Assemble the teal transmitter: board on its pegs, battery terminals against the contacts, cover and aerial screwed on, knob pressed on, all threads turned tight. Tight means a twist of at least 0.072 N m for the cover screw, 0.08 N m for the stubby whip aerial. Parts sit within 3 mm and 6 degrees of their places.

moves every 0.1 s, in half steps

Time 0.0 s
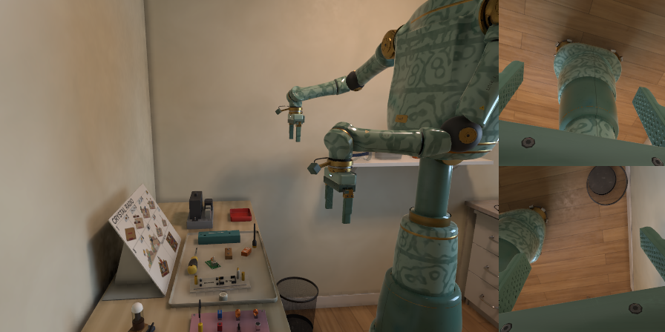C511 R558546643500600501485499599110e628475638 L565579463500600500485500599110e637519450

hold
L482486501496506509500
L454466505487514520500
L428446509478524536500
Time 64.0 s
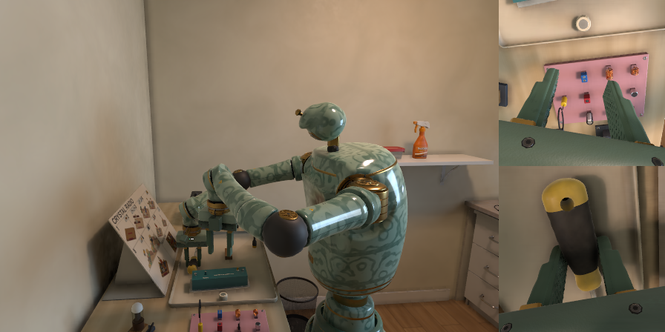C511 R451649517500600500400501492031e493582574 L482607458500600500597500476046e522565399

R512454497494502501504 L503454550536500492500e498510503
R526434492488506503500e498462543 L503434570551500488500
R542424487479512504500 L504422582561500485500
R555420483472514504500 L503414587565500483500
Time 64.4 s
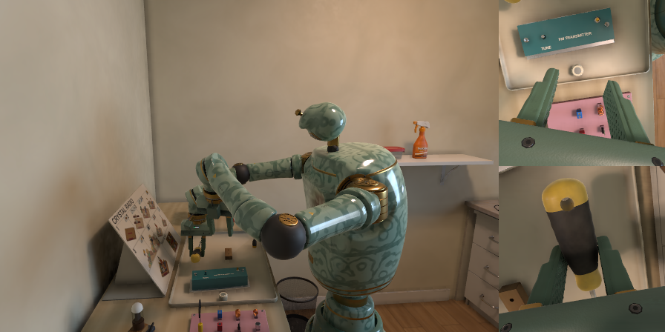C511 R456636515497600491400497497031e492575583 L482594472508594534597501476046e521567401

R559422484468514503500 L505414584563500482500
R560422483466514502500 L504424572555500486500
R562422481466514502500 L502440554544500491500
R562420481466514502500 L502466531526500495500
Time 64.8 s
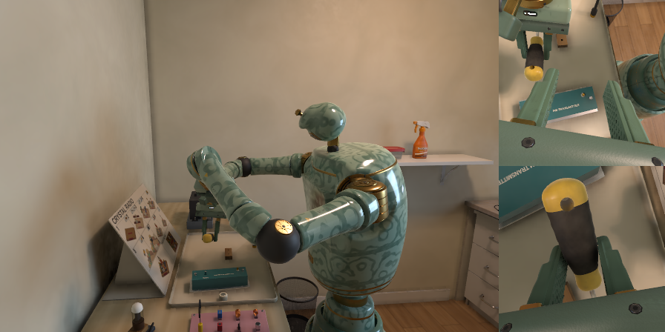C511 R467622512492595471400494507031e495571597 L483579486516574565597500476046e519572404

R562418481466514499500
R562418481466514499500
R559422481467512498500
R552432484471510499500
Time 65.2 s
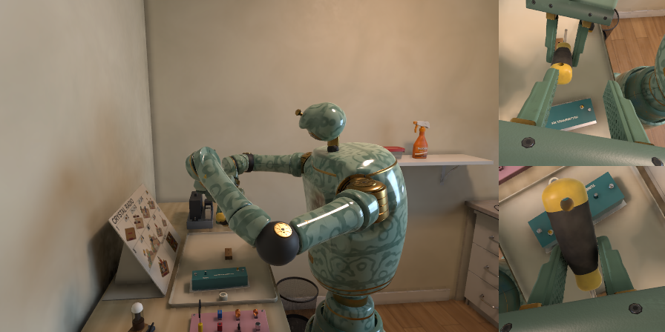C511 R481602507487583447402497520031e499568607 L483576489517569571597501476046e519573404

R541446488477508498500
R523468492486504499500
hold
hold
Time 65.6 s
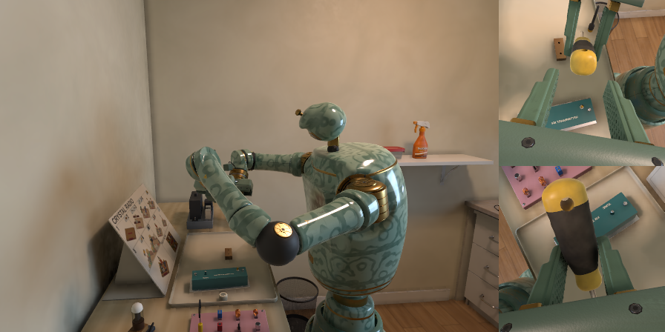C511 R487595506485577438403500524031e501567610 L483576489517569571597501476046e519573404

hold
hold
L506510512503498500500
L509522524
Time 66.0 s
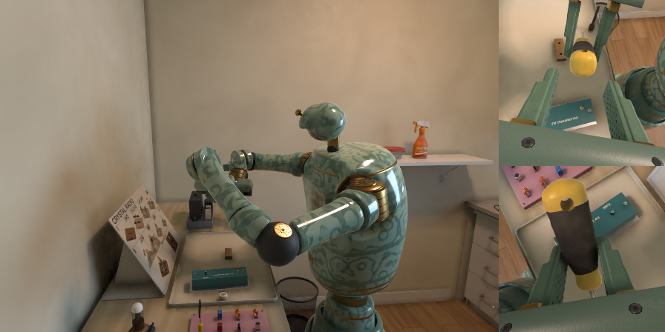C511 R487595506485577438403500524031e501567610 L483577490517568571597501476046e519574404

L512530531503498500500
L513534537
L511534538
L508532536
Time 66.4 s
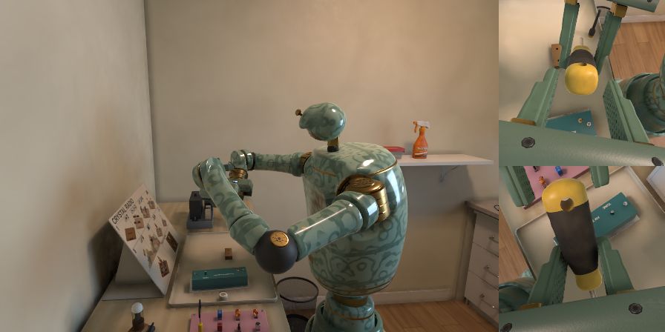C511 R487595506485577438403500524031e501567610 L485584497517567572597501477046e518579407

L509526529
L507518520
L503510512
L502502504
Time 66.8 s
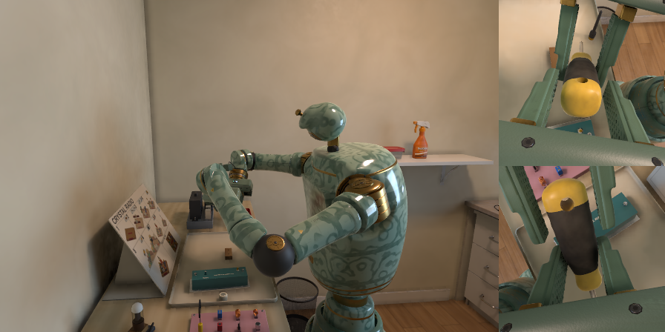C511 R487595506485577438403500524031e501567610 L486589502517567572597501477046e517582410

hold
L501498498500498500492
hold
hold
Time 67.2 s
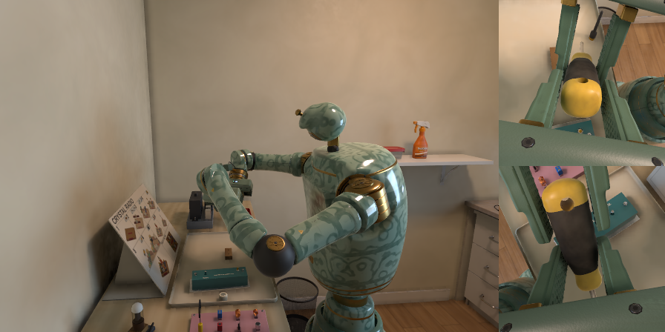C511 R487595506485577438403500524031e501567610 L486589502516567572598501478038e517582409

L502498501500500500492
hold
L502498501500502500492
hold
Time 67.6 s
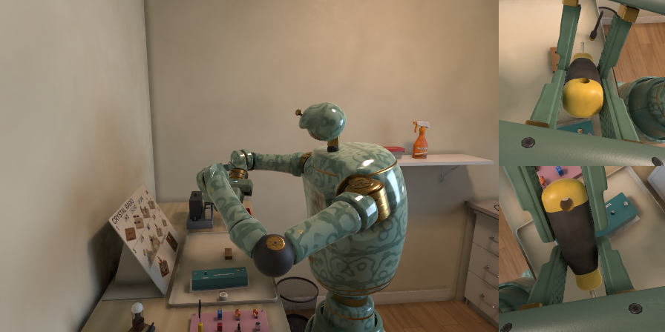C511 R487595506485577438403500524031e501567610 L486589502516567572597501478032e517582410

L503500500
hold
hold
hold
R502500501500500500517
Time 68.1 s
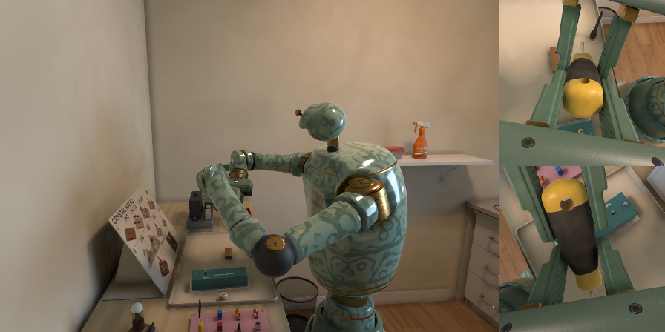C511 R487595506485577438403500524032e501567610 L486589502516567572597501478032e517582409

hold
hold
hold
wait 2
R503486510
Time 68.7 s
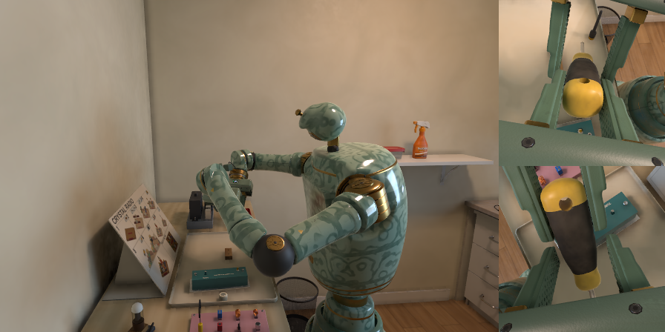C511 R487595506485577438403500524048e501567610 L486589502517567572597501477032e517582410

R507466525
R508462546506500499500
R510474567514500498500
R504508578525500493500 L504500498493488490500
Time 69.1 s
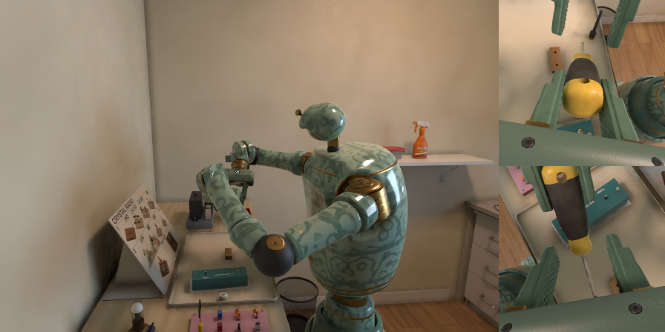C511 R488589517486581443403500524048e505562616 L486589502516567572598499478032e517582410

R498554580534500491500 L508502493477468473500
R492584578543500489500 L511504488466454462500
R490594580546500489500 L514504485463446460500
R490594580546500489500 L514504485463440460500
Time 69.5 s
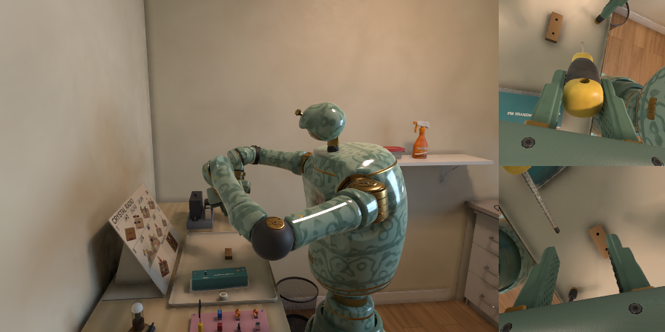C511 R487607534493595470403500524048e508561620 L489590499513580559594472517032e516571408

R492592581544500491500 L515504486463436463500
R492582574542500491500 L515502486463434465500
R495570564536500492500 L515502484464432471500
R498548543525500493500 L515502484465430474500
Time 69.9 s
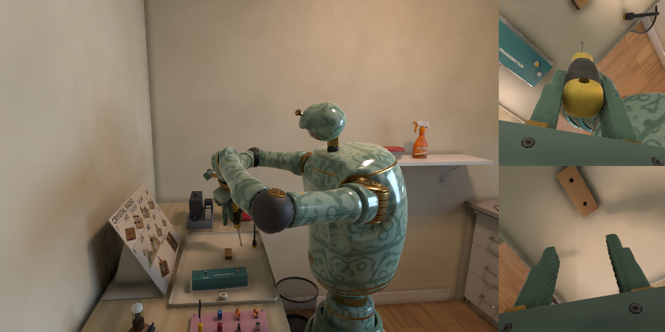C511 R485622548499600495403500524048e507564619 L491591497509590543569463562032e516556408

R500520520 L514502485465428477500
L514502485467428481500
R500498500502500501500 L514502485469426485500
L515500484468424489500
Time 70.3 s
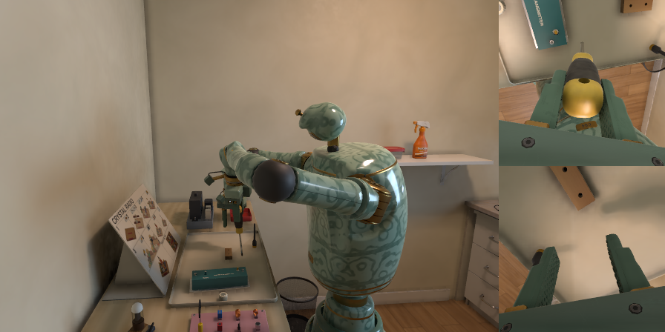C511 R485625550500600500403500524048e507565618 L494592493504598521512479597032e517540413

L515500484469424495500
R502500501 L515502486472428497500
L512504487476434499500
L507504490482452501500
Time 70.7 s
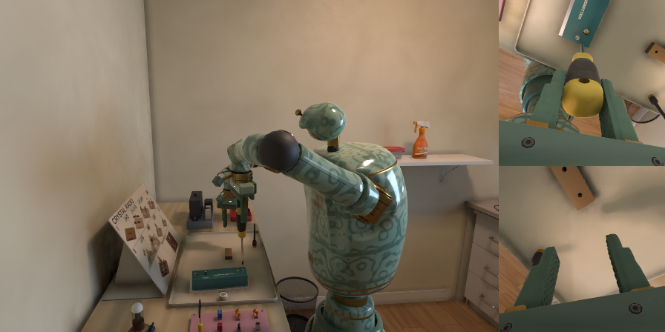C511 R485625551500600500403500524048e507565618 L497593490500600501462499593032e520526421

L505500496492478501500
L503498500
hold
hold
hold
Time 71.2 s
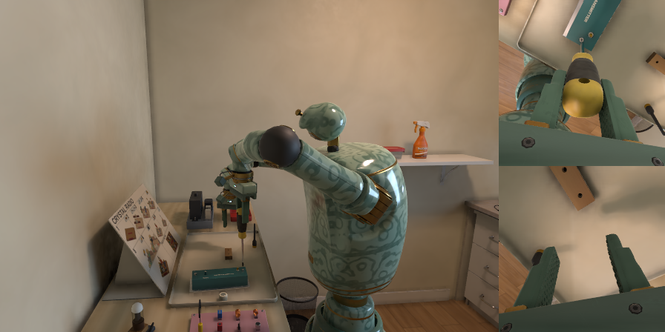C511 R485625550500600500403500524048e507565618 L497593489500600499457500590032e520524423

L501508498
L502516497
L502518497
L501516498
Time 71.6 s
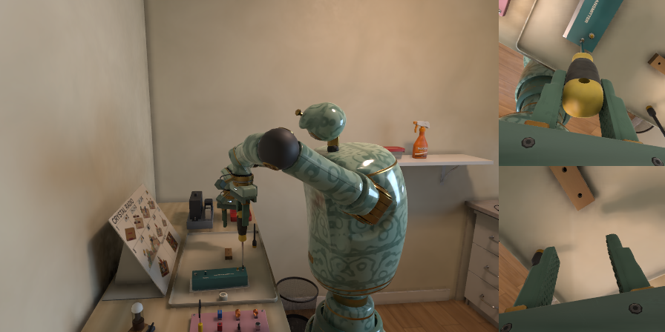C511 R485625550500600500403500524048e507565618 L497596489500600499458500591032e520525422

L502510501
hold
hold
hold
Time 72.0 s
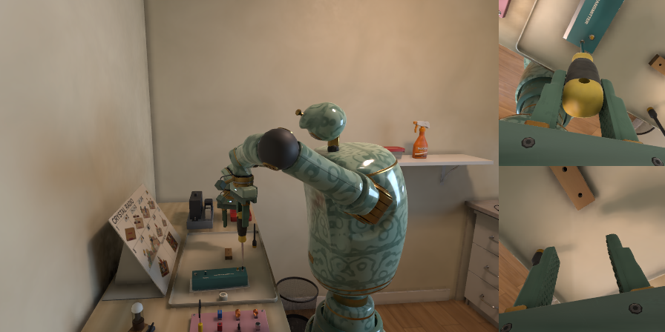C511 R485625550500600500403500524048e507565618 L497596489499600499458501591032e519525423

L503508500501544498500
L503508500501592498500e479552482
L500506500501610498500
L500506500501612498500
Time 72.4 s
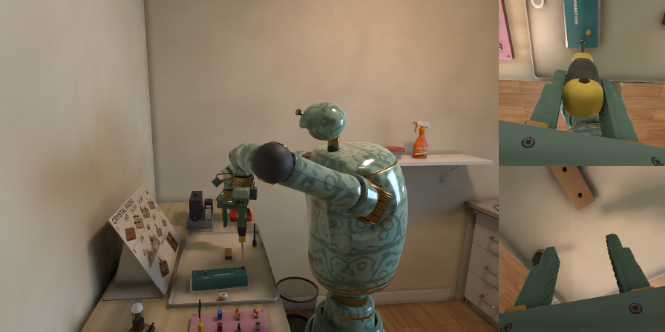C511 R485625550500600500403500524048e507564618 L497597489499600499520501598032e516532420

L500506500501612498500
L500506500501614498500
L502506501501614498500e482558497
L502506501500612500500
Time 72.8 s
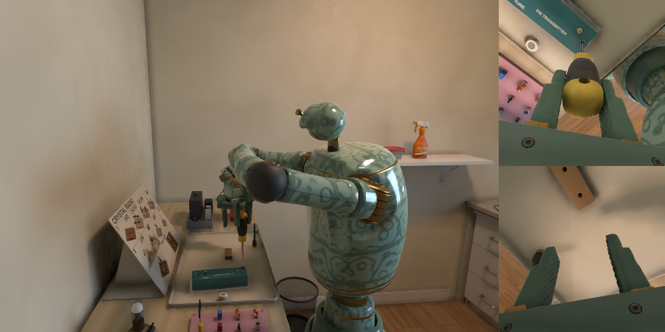C511 R485625550500600500403500524048e507564618 L497597489499600499586501551032e513543419

L502506501500612500500
L500506500500614500500e487556500
L500506500500614500500
L500506500501612498500
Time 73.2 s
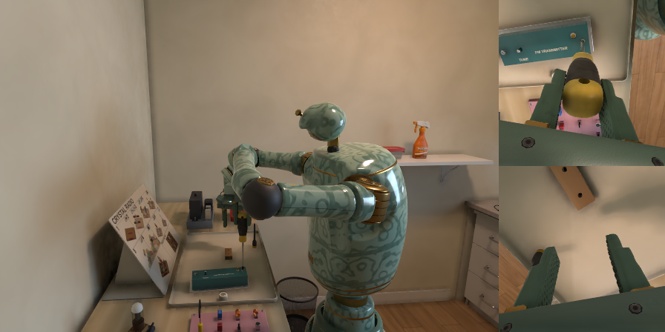C511 R485625551500600500403500524048e507565618 L497597489499600499595500470032e510553419

L502506501501612498500e491556508
L503506500500614500500
L503506500500614500500
L503506500501606498500e498520503
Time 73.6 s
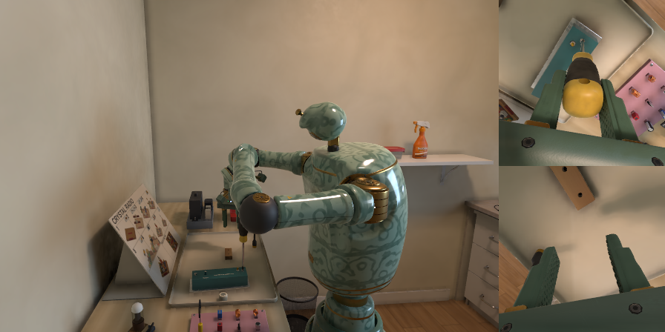C511 R485625551500600500403500524048e507564618 L497597489499600500542500409032e509562421

L500506500501566498500
L502506501500524500500
L502506501
hold
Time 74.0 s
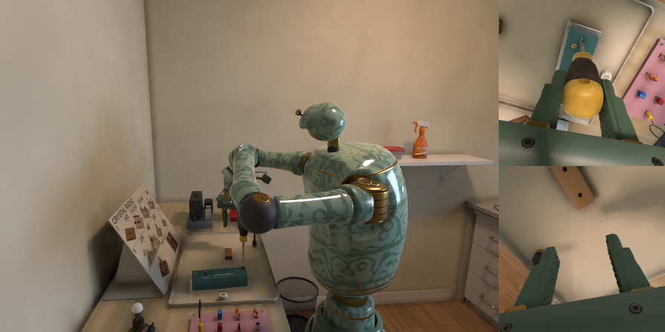C511 R485625551500600500403500524048e507565618 L497597489499600500524500403032e509562421

L501504498501498498500
L501496498501488498500
L502488501500470500500
L502488501500438500500
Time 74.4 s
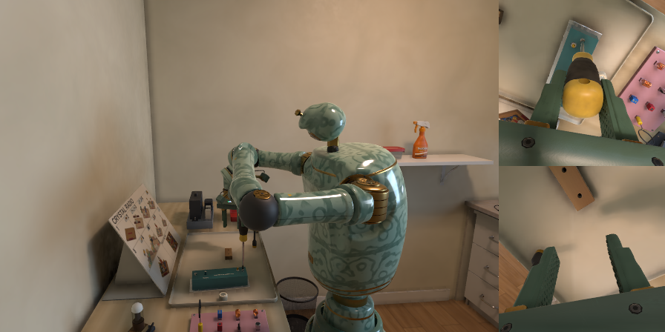C511 R485625550500600500403500524048e507565618 L497596489499600500540500408032e509560420

L502492501500408500500
L500496500500396500500
L501498498500394500500e510456497
L501498498500392500500
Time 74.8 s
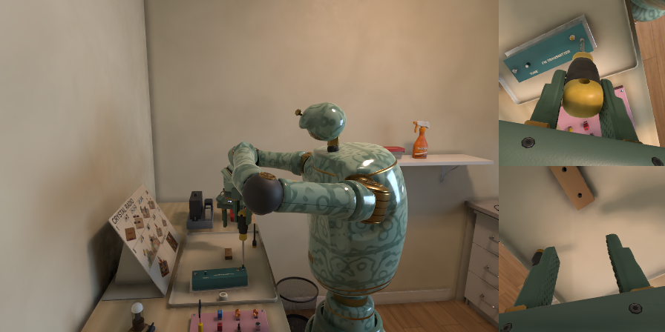C511 R485625551500600500403500524048e507564618 L497595489500600499593500463032e511550419

L501498498502392501500
L500498500502394501500
L500498500500394500500
L502498501500394500500
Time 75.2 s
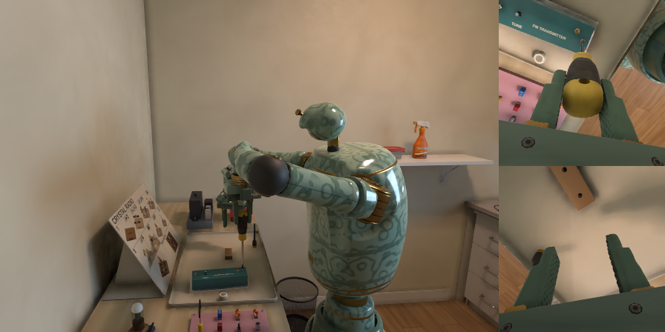C511 R485625550500600500403500524048e507564618 L497595489499600499591501541032e514539419

L503498500502394501500e514462505
L501498498502394501500
L501498498500392500500
L503498500500392500500
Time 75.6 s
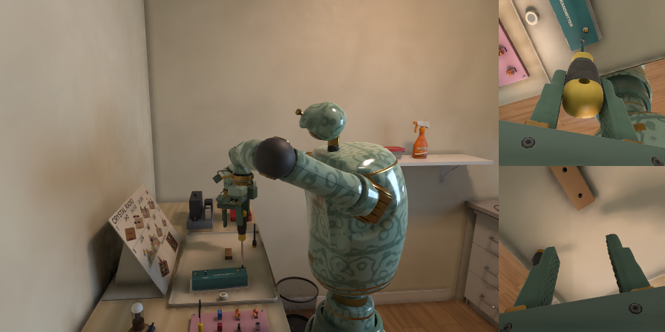C511 R485625550500600500403500524048e507564618 L497595489499600499533501594032e517530421

L502498501502394501500
L503498500502394501500
L503498500500400500500
L500498500500438500500
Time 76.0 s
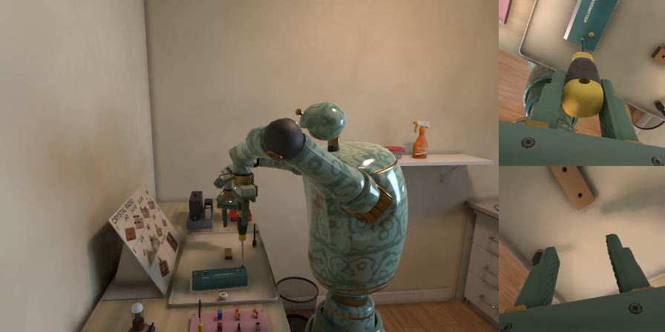C511 R485625550500600500403500524048e507564618 L498595489500600499461501592032e522520424

L500498500500478500500
hold
hold
L503500500
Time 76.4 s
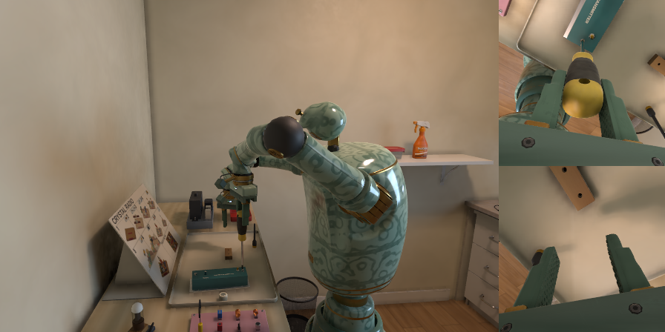C511 R485625550500600500403500524048e507564618 L497595489500600499457500590032e523518425

L504504501
L504510501
L503514500500508500500
L501510498500550500500
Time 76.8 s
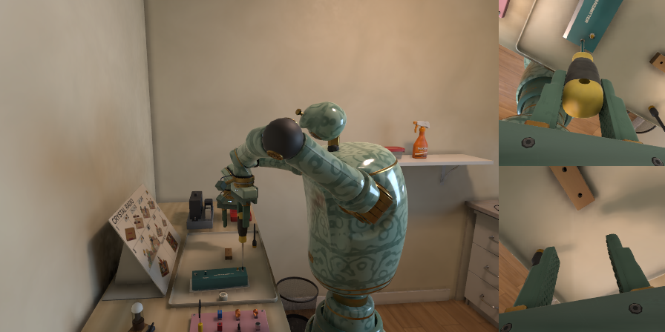C511 R485625551500600500403500524048e507564618 L498597489499600499463500593032e522519425

L501506498500594500500
L500506497500616497500
L500506497500620497500
L500506497500620500500
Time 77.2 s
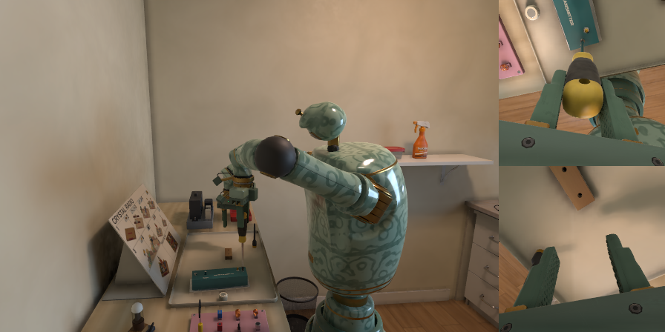C511 R485625551500600500403500524048e507564618 L498597489499600499545501589032e518529421

L501506498500622500500
L498506499500622500500
L498506499498620499500
L498506499498620499500e482560494
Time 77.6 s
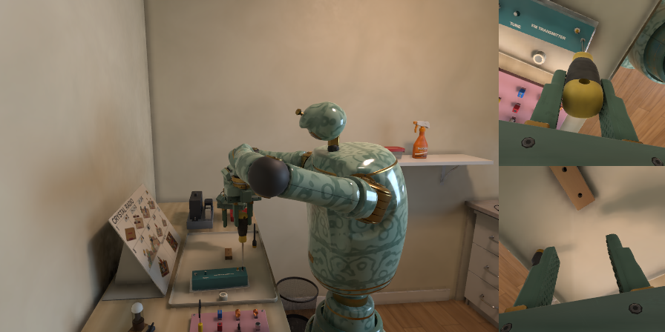C511 R485625551500600500403500524048e507564618 L497597488499600499598501521032e514540418

L500506500500620500500
L500506500501622498500
L500506500501622498500
L502506501500620500500e487560508
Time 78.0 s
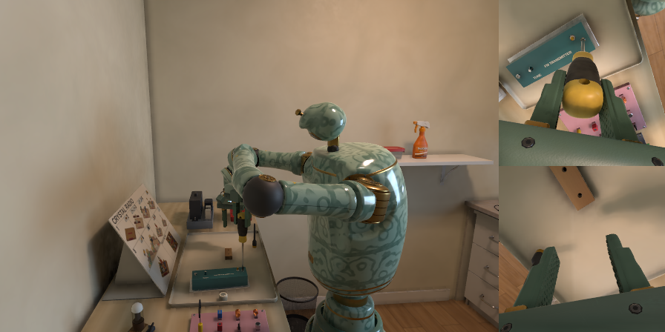C511 R485625551500600500403500524048e507564618 L497597488499600500577501437032e511551418

L500506503498620499500
L500506503500622497500
L502506501501622498500
L503506500501622498500e496536505
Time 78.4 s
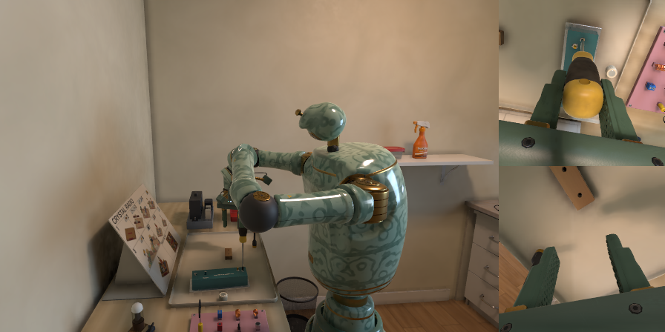C511 R485625551500600500403500524048e507565618 L497597489499600500499500400032e509561420

L502506501500620500500e498520503
L503506502498620499500e498510503
L503506500498622499500e500504500
L503506500498622499500e501502498
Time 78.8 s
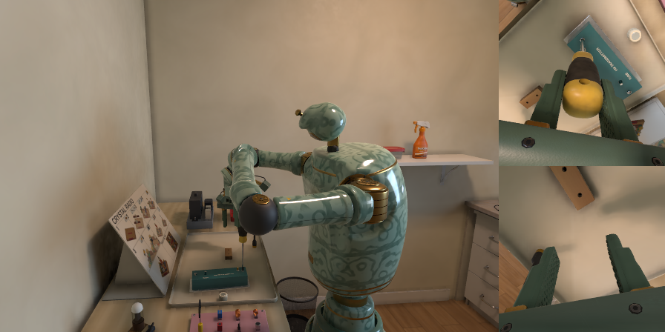C511 R485625551500600500403500524048e507565618 L497597489499600500421500439032e509563421

L503506500498612499500e500506500
L503506500497570500500
L501506498498526499500
L500506497500506500500
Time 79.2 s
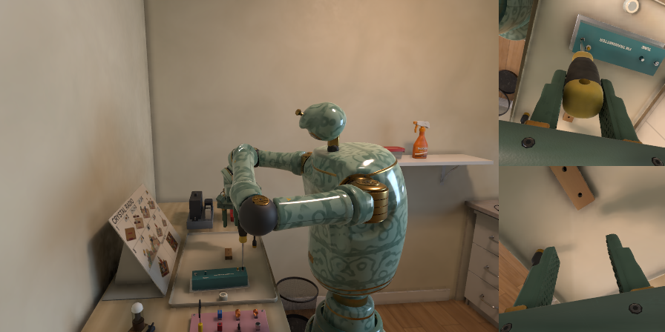C511 R485625551500600500403500524048e507565618 L497597489500600500403500477032e509564421

hold
hold
L500496500497486500500
L500488500498468499500
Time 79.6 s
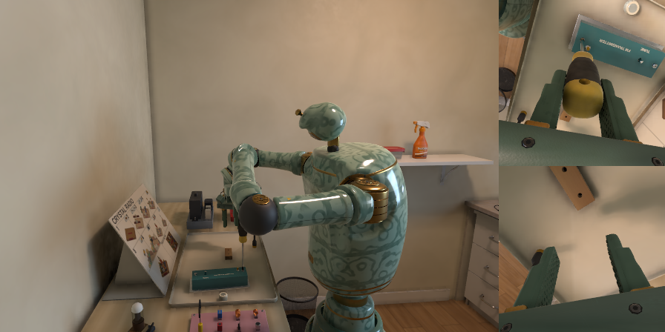C511 R485625551500600500403500524048e507565618 L497596489500600500405500470032e509563421

L501488498500434500500
L501494498499402502500
L500498500500388500500
L498498499502384501500
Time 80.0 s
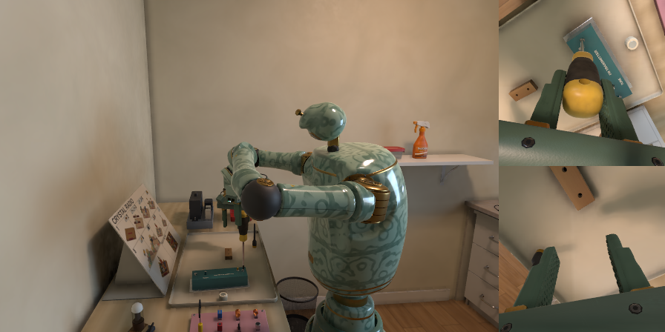C511 R485625551500600500403500524048e507564618 L497596489500600500449500414032e510553420

L500498497502384501500
L500496497500384500500
L501498498500384500500
L501498498500384500500
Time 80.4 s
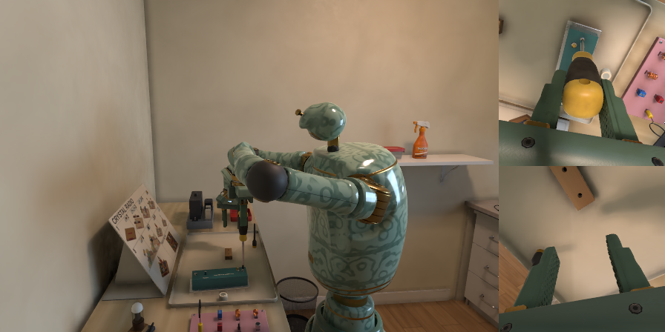C511 R485625551500600500403500524048e507564618 L497596489499600500533500406032e513542418

L501498498500386500500
L501498498500386500500
L503498500500384500500
L504498498500384500500
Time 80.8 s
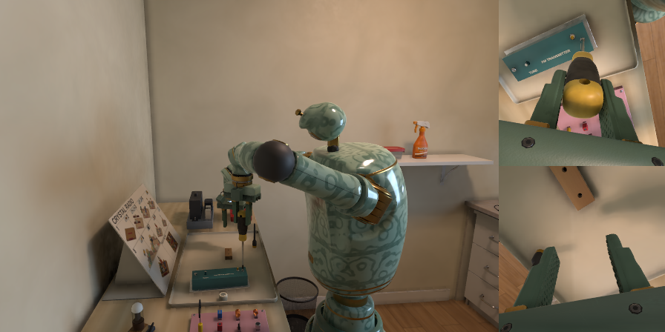C511 R485625550500600500403500524048e507564618 L497595489500600500589500455032e517531420

L504498498500384500500
L503498500500384500500
L503498500500384500500
L503498502500384500500
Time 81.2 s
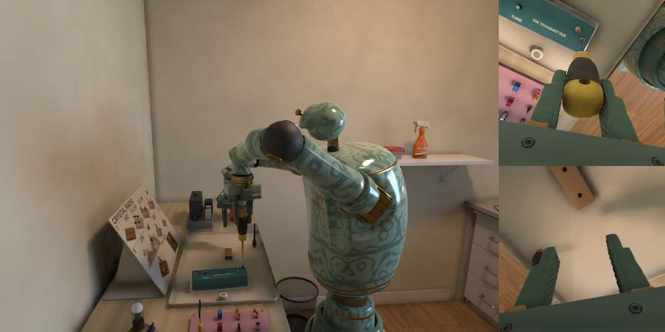C511 R485625550500600500403500524048e507564618 L497595488500600500592500539032e522521423

L504498501500384500500
L503498500499386502500e520466520
L502498501500386503500e508486509
L502498501502384501500e500500500
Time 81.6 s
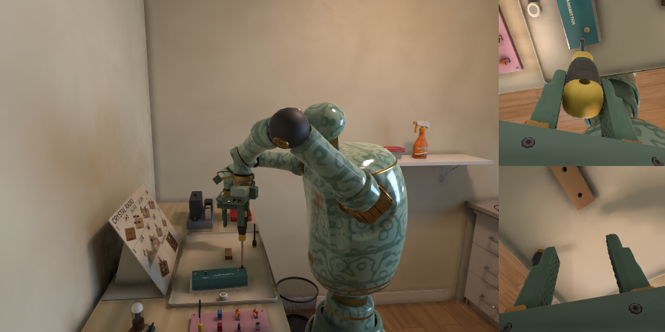C511 R485625551500600500403500524048e507565618 L498595489499600500519501598032e526514428

L502498501501384498500e500500500
L502500501500392500500e500498503
L502500501500432500500
L502498501500476500500
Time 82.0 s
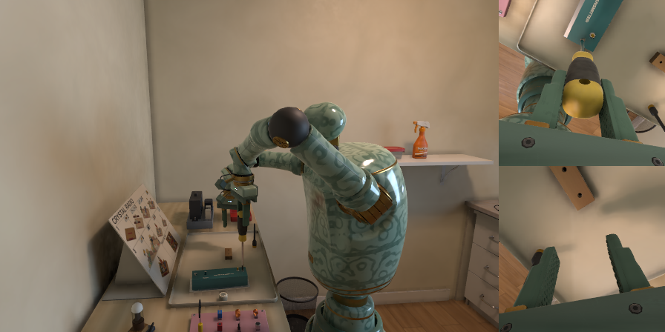C511 R485625551500600500403500524048e507564618 L498595489500600500458500591032e526513428

hold
hold
L502508501
L502516501502508501500
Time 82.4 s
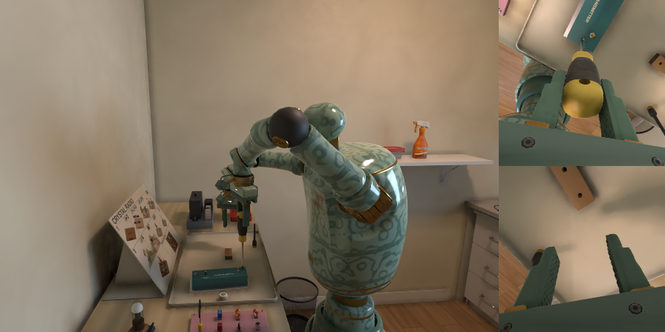C511 R485625551500600500403500524048e507564618 L498597489500600500458500591032e526513429

L503514500500550500500
L502508497500594500500
L501508496500616500500
L499508494498620499500
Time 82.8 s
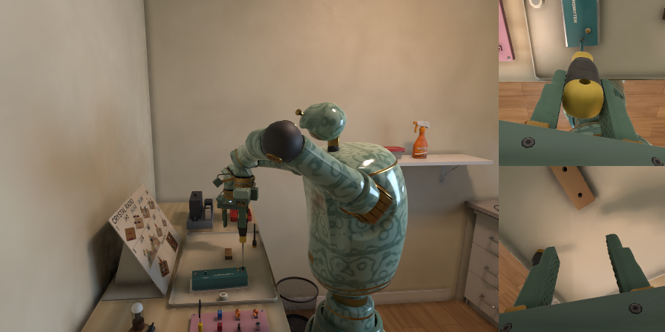C511 R485625551500600500403500524048e507565618 L498597489499600500513500599032e522521424

L498508496498620499500
L498508496498620499500
L496508495500622500500
L496508495500622500500
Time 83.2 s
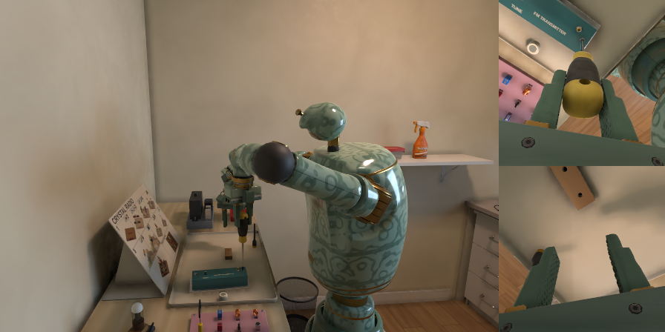C511 R485625551500600500403500524048e507565618 L498597488500600500586501551032e517532419

L497508498500620500500
L496508499500620500500
L497506500500620500500
L497506500500622500500
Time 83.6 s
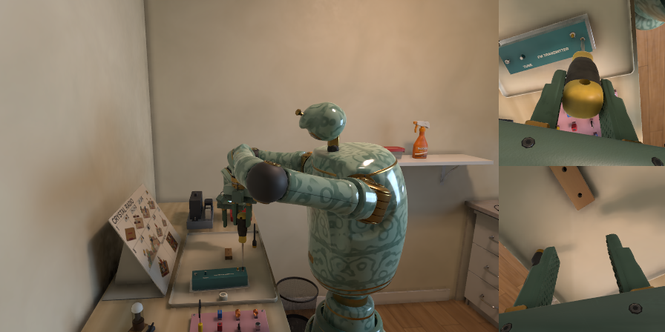C511 R485625551500600500403500524048e507565618 L497597488500600499589500455032e513543418

L499506502500622500500
L499506502500620500500e485564504
L500506503500620500500
L500506503501622498500
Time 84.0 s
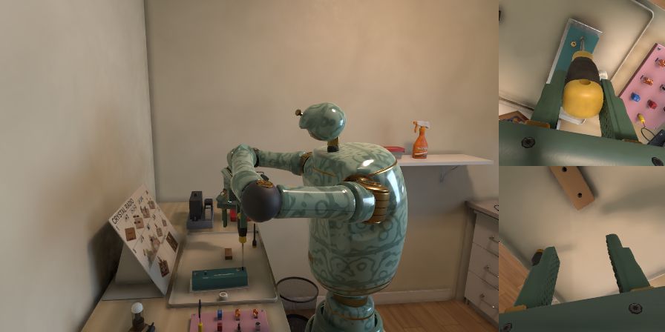C511 R485625551500600500403500524048e507565618 L496597489499600499532499405032e510554419

L500506503501622498500
L500506503500620500500
L503506502500620500500e495540506
L502506501502620501500e499522502
